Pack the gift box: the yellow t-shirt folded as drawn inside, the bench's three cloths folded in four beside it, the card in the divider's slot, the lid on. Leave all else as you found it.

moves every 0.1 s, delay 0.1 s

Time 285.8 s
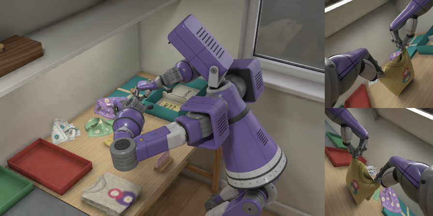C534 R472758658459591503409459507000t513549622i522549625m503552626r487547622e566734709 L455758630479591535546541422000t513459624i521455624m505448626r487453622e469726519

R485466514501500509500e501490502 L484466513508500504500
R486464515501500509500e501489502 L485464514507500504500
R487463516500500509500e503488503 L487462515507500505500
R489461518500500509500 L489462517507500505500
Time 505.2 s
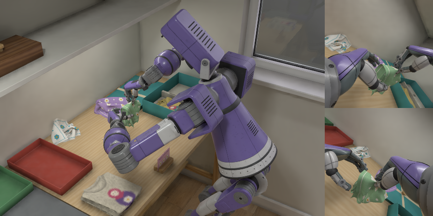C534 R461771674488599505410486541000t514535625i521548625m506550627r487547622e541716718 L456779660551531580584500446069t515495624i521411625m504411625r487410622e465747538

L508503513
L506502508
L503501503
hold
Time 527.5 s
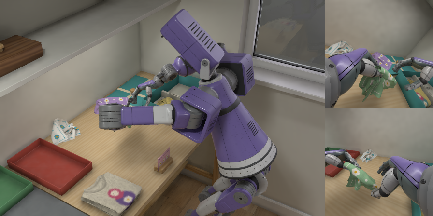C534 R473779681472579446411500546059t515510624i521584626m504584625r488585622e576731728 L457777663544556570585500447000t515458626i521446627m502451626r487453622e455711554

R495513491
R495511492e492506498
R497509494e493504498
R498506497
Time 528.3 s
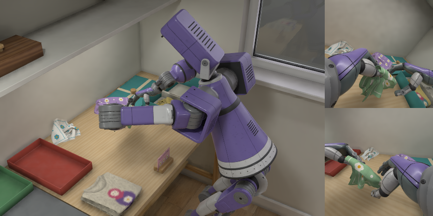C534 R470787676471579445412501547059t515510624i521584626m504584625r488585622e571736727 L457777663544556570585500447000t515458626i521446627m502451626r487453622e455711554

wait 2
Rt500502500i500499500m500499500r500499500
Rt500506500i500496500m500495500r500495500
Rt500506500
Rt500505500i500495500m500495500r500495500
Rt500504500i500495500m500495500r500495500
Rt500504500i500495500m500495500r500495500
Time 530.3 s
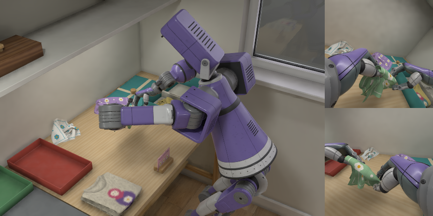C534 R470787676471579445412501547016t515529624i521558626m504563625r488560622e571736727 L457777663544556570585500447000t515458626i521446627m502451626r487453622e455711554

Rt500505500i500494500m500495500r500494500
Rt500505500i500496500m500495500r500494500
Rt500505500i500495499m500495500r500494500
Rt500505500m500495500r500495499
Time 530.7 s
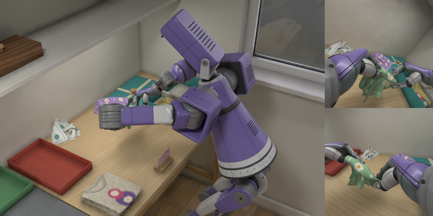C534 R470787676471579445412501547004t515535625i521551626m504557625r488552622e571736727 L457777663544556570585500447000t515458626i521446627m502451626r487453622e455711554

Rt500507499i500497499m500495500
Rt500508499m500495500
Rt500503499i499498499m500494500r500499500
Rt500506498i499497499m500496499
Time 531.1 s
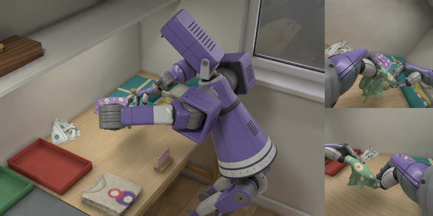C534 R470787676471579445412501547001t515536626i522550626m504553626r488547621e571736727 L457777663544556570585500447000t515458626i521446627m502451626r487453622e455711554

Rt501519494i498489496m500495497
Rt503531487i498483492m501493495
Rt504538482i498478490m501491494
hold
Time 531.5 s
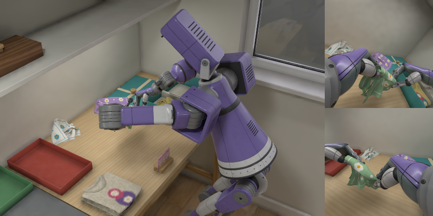C534 R470787676471579445412501547000t515537625i521550626m504552626r488547621e571736727 L457777663544556570585500447000t515458626i521446627m502451626r487453622e455711554

hold
hold
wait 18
R500498501502500499500
R500495502505500498500
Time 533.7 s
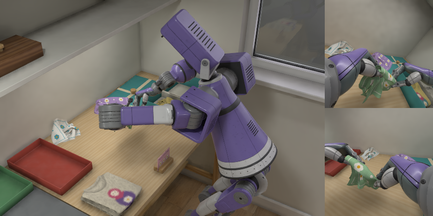C534 R470787676471579445412501547000t515537625i521550625m504552626r488547621e571736727 L457777663544556570585500447000t515458626i521446627m502451626r487453622e455711554

R500492503507500496500
R500490504509500495500
R499489504510500495500
R498489503511500494500
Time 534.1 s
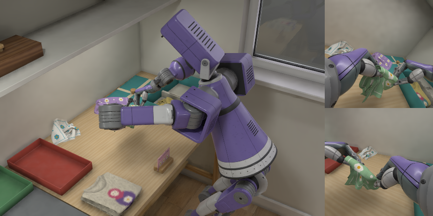C534 R471783678476586454412500547000t515537625i521550625m504551625r488547621e569732727 L457777663544556570585500447000t515458626i521446627m502451626r487453622e455711554

R498489503511500494500
R498490503510500494500
R498490502510499494500
R498491502511500494500e483484497
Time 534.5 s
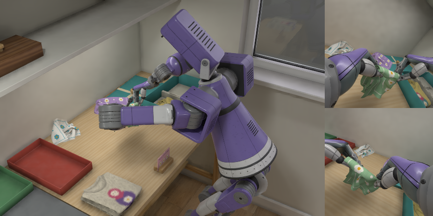C534 R470779680483593468412501547000t515537625i521550626m504551625r488547621e563727727 L457777663544556570585500447000t515458626i521446627m502451626r487453622e455711554

R498490501511500494500
R498491501511500494500
R498492501510500495500
R498494501509500496500
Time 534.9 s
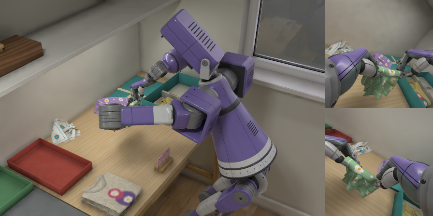C534 R470776681490598481412501547000t515537625i521550626m504551625r488547621e556722725 L457777663544556570585500447000t515458626i521446627m502451626r487453622e455711554

R498495500507500496500
R498496500505500497500
hold
hold
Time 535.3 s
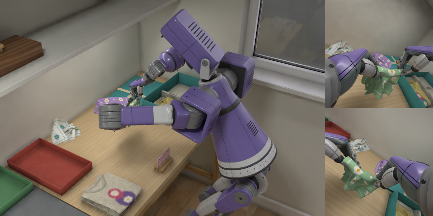C534 R469774682496600492412500547000t515537625i521550626m504551625r488547621e551719723 L457777663544556570585500447000t515458626i521446627m502451626r487453622e455711554

hold
hold
R500500500
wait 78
R494501501501500501500 L494502501
R488502501502500502500 L488505502501500501500
R482505502503500502500 L482508504503500502500
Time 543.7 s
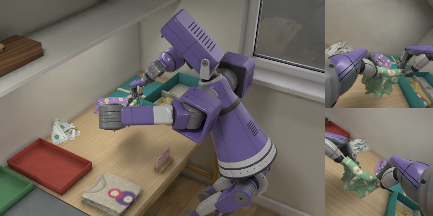C534 R468774682495600492412500547000t515537625i521550626m504551625r488547621e550719723 L457777663544556570584500446000t515458626i521446627m502451626r487453622e455712554

R479506503504500503500 L479510504504500502500
R477508503504500504500e485504492 L476513504504500503500
R477510503504500504500e486504492 L477515504504500503500
R477513503504500504500e485507491 L477517504504500503500
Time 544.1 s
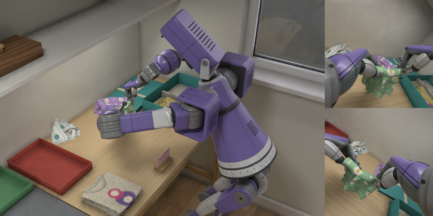C534 R460776683491600497412494547000t515537625i521550626m504551625r488547621e545720720 L448781665543554573584506446000t515458626i521446627m502451626r487453622e455722552

R478516503505501503500 L478520504505500503500
R479519503505501503500 L479523504505500503500
R480520503505500503500 L480524503504499503500
R487520502504500503500 L486522501504499503500
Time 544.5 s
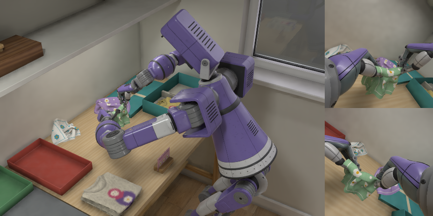C534 R451782684488599503413488547000t515537625i521550626m504551625r488547621e538724716 L440787667541552575583512446000t515458626i521446627m502451626r487453622e460745551

R494519500503500503500 L493519501504499504500
R501518498503500504500 L499517500504500504500
R504516498502500504500 L502515500503500504500
R507514497502500504500e503508500 L503512498503500504500
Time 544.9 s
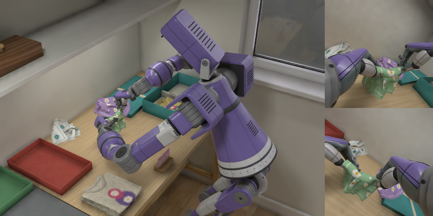C534 R446791685483598509413481546000t515537625i521550626m504551625r488547621e536730713 L435797668538550578583519447000t515458626i521447627m502451626r487453622e469763553

R508511495502501504500 L504508497502499503500
R509509494 L506506497502499502500
R507507495501500502500 L505503497
R504503498 L503502498501500501500
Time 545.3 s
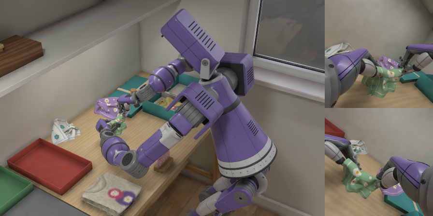C534 R449795683478597511415476546000t515537625i521550626m504551625r488547621e537733713 L436801667536549580582524448000t515458626i521447627m502451626r487453622e475770553

hold
hold
R500500499
hold
hold
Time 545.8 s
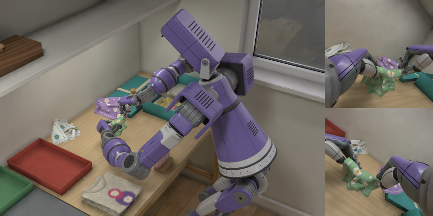C534 R450797682477597512415474546000t515537625i521550626m504551625r488547621e537734713 L437802666535548580582526449000t515458626i521447627m502451626r487453622e476771552

hold
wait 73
R504500498 L504499499498500500500e492491495
R508500495 L507499497497500501500e487483490
R512500493 L511498494495499501500e482473487
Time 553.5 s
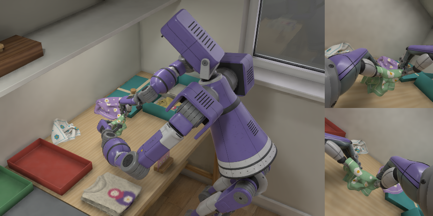C534 R451797682477597512415474546000t515537625i521550626m504551625r488547621e538734713 L438801666535550579582525448000t515458626i521447627m502451626r487453622e475770551

R515501491 L514498493494499501500e476462488
R517502490501500501500 L515498492493499502500
R518502489 L514500490492499502500
R517502489501500501500e503503501 L513501489493498501500
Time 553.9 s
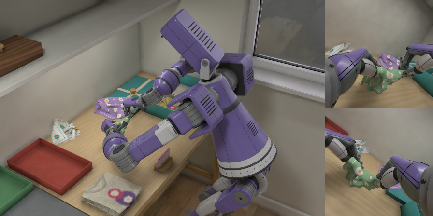C534 R457797678476596512415473545000t515537625i521550626m504551625r488547621e539736715 L443801663533556576582523448000t515458626i522447627m502451626r487453622e466756547

R516504489501500502500e503504500 L513504490495499501500
R516506489501500502500e503507500 L514505491496500502500
R517509489501500502500e503510499 L514505492496500502500
R517511490502500502500e502511498 L513506492496499502500
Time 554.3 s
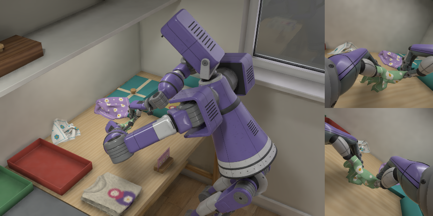C534 R464799673474596514416470545000t515537625i521550626m504551625r488547621e541738715 L449802659529563572583521448000t515458626i522447627m502451626r487453622e461744546

R516510490502500503500e503511498 L512506493496499502500
R516511490501500502500e503512497 L513507492
R516511490501500502500e503512497 L513506492498500501500
R516512491501500502500e502512497 L513507492498500501500
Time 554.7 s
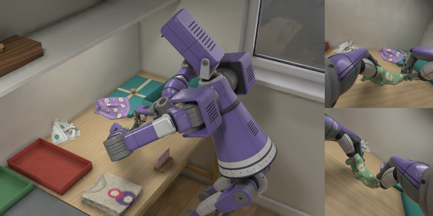C534 R471803669470594516417466544000t515538625i521550626m504551625r488547621e542743714 L455805655527566570583521448000t515458626i522447627m502451626r487453622e460741546

R514512491e502512497 L511506493498500501500
R514512491501500501500e502512496 L511506493498500501500
R512510493501500501500e502510496 L510505493
R509509495e502507497 L508505495
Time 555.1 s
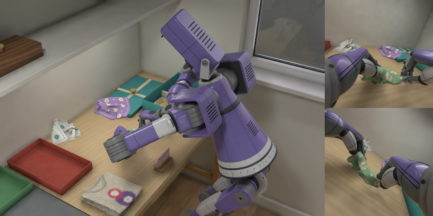C534 R476807666468593517418464544000t515538625i521550626m504551625r488547621e543748712 L459807653526569568583521447000t515458626i522447627m502451626r487453622e461741544

R507507496e501506498 L505504496499499501500
R504504498500500501500e500503499
Re500501500 L500500500500500500500
hold
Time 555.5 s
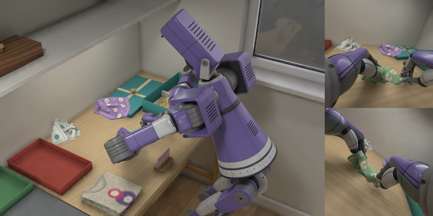C534 R479810664467593517418463544000t515538625i521551626m504551625r488547621e543750711 L462809651525570567583521448000t515458626i522447627m502451626r487453622e461742544

hold
L499500500t505463482
R501501500 Lt503474489i498515494m502504497r499494501
R501502500 L500501499t501499497i499498498m502491499r499486501
R501503500 L501501498t501515499i500487499m501483501r500484500
R501503500 L501500498t501518499i500484499m501485499r500484500
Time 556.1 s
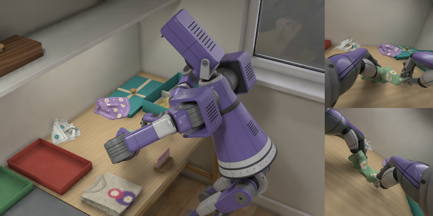C534 R479811664467593517418463544000t515538625i521551626m504551625r488547621e543751711 L462809651526569567583521447000t515458626i521446627m502450626r487450622e461742544

R501503500 L503500498t500518499i500485499m501487500r501489499
R500503500500500499500 L504501498t500508500i500494500m501494500
R501503499 L503501496t500502500i500499500
R501503499499500499500 L503500494i500501500r500499500
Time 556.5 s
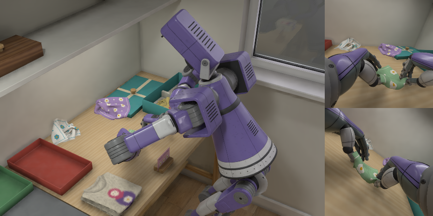C534 R480812664467593517418463544000t515538625i521550626m504551625r488547621e543751711 L463809650525569567583521448032t515477624i521429625m504431625r487431621e462742543

R501503499499500498500 L502500491t500499500i500501500
R501503500499500497500 L502500488
R502503499498500497500 L501500485
R502502500498500497500 L499500484499500500500
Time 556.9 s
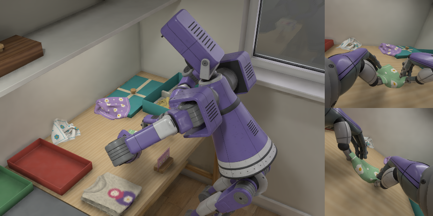C534 R480813664469594516417465544000t515538625i521550626m504551625r488547621e543752711 L464809647525569567583521448031t515476624i521430625m504430626r488430621e463742539

R501502499498500497500 L499499484498501500500
R500501500498500497500 L498497485495502501500
R500501500498500497500 L497495484492503502500
R501501500498500497500 L496493485491503502500
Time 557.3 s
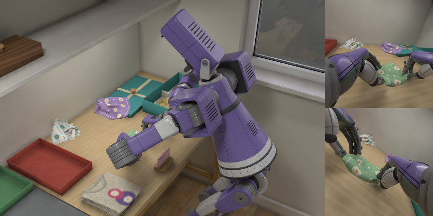C534 R481814663474595514416470545000t515538625i521550626m504551625r488547621e544751711 L464809641526571566582520447031t515476624i521430625m504430626r487430621e465739534

R501501500499500497500 L496493486491503502500
R500500500499500498500 L497494489493502502500
R500500500499500498500 L497495492495501501500
R500500500 L499498496497501500500
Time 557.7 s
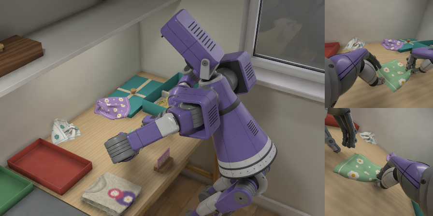C534 R481815663478597511415475546000t515538625i521550626m504551625r488547621e544750712 L462806634525580555579515441031t515476624i521430625m504430626r487430621e464730531

hold
L500500500
hold
hold
hold
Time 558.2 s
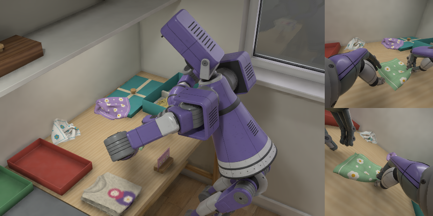C534 R481815663479597511414476546000t515538625i521550626m504551625r488547621e544750712 L462806632526581552579514440031t515476624i521430625m504430626r487430621e464728531

hold
Rt504535483i498479490r500501500
Rt502523490i499489495m500498498r499507501
Rt501502497i500507500m500510500r499517502
Rt500487499i500516500m500514500r499519501
Rt500484500i500518500m500513500r501513500
Ri500515499m500511500r501508499
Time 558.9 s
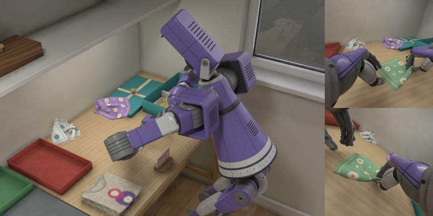C534 R481815663479597511414476546006t515538623i521557626m504560625r487562623e544750712 L462806632526581552579514440031t515476624i521430625m504430626r487430621e464728531

Rt500494500i500506499m500505500
Rt500499500i500501500
hold
Ri500499500
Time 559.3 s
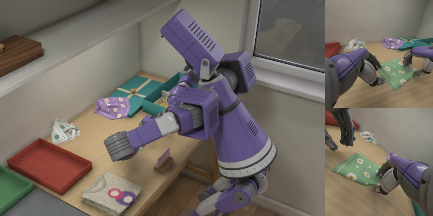C534 R481815663479597511414476546031t515524624i521570625m504569625r487569622e544750712 L462806632526581552579514440031t515476624i521430625m504430626r487430621e464728531

Ri500499500
hold
L499500500
hold
L499499499
hold
R501500500 L500499499
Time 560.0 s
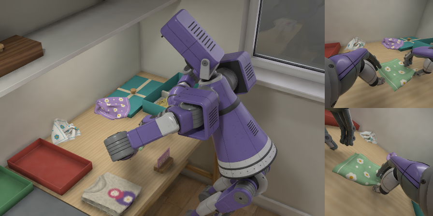C534 R481815663479597511414476546030t515524624i521569625m504569625r487569622e544750712 L461806632526581552579514440031t515476624i521430625m504430626r487430621e464728531

hold
L500499500
L499499499
R501500499 L499499499
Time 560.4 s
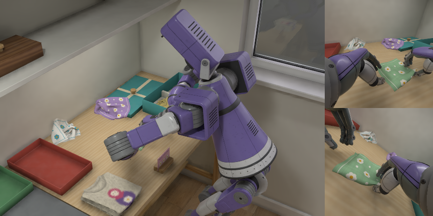C534 R482815663479597511414476546030t515524624i521569625m504569625r487569622e544750712 L461805632526581552579514440031t515476624i521430625m504430626r487430621e464728531

L499499499
L500498499
R501500500 L500498499
L500498499
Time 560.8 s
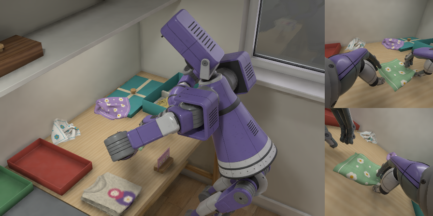C534 R482815663479597511414476546030t515524624i521569625m504569625r487569622e544750712 L461805632526581552579514440031t515476624i521430625m504430626r487430621e464728530

R501500500500499499500 L500498500498501501500
R502498500499498498500 L500496500495502503500e493484510
R503494500498496497500 L501493500492504505500e487468521
R505490500498495495500 L500492499491504506500e487464525
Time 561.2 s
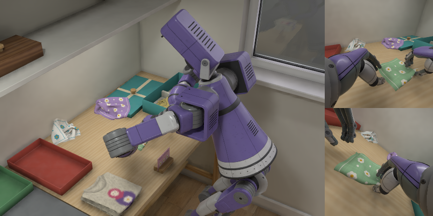C534 R482814663480597510413478545030t515524624i521569625m504569625r487569622e544750712 L461804631525583550578513439031t515476624i521430625m504430626r487430621e463725532

R506486500498494494500e503482510 Le493477515
R505485499498494495500e503481509
R503490499
R502497500499499499500
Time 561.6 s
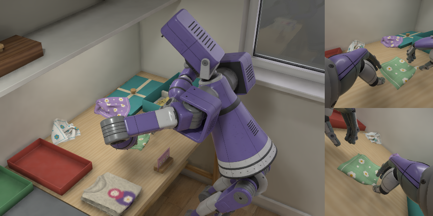C534 R485809662487599505408486537030t515524624i521569625m504569625r487569622e546743716 L461802631522588542575512435031t515476624i521430625m504430626r487430621e460715538

L500500500
hold
R500499500t500497500i500504500m500504500r500504500
R500495502500498498500t500491500i500509500m500509500r500509500
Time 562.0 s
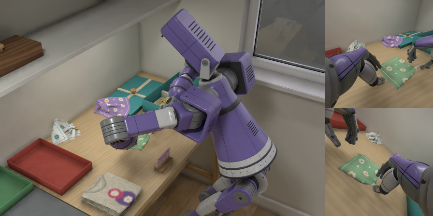C534 R485808663487599505408486537030t515524624i521569625m504569625r487569622e546742717 L461802631522588542575512435031t515476624i521430625m504430626r487430621e460715538

R500489504499496497500
R499483507499493496500
R498479508498491495500
R494479510498490495500
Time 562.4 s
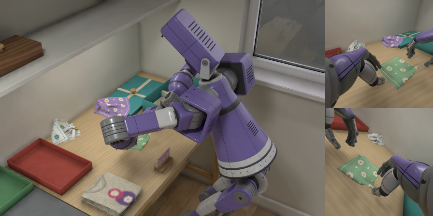C534 R485803664491600503405491531047t515516624i521578625m504578625r487578622e548738719 L461802631522588542575512435031t515476624i521430625m504430626r487430621e460715538

R491482511499490496500e506474508
R490486510500492497500
R493491507500495498500
R496496503
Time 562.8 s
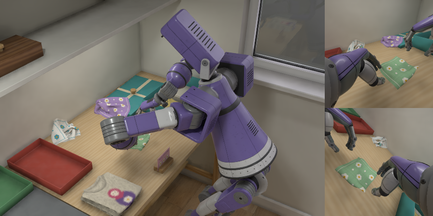C534 R482797668496600501402496519048t515515624i521578625m504578625r487578622e551728722 L461802631522588542575512435031t515476624i521430625m504430626r487430621e460715538

hold
hold
R500500500
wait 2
L502499502500501500500
L506496506502503499500
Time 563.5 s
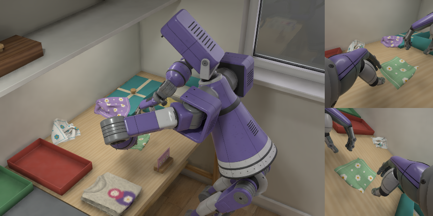C534 R481796669497600501402497518048t515515624i521578625m504578625r487578622e551727723 L461802631522588542575512435031t515476624i521430625m504430626r487430621e460715538

L512492511505506498500
L517489515507509497500e500505500
L524486518509512495500e499504500
L530483519509515494500e499506502
